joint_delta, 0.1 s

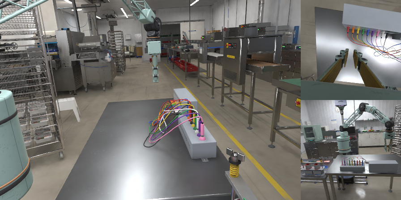R joints 41 58 71 0 52 48, 757 -642 223, 0 0 -100, -100 0 0, 22. Torso joints 341. Base. Camera -634 -576 473, 96 -2 -27, -3 -100 -6

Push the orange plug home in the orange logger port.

R502507496501498498500
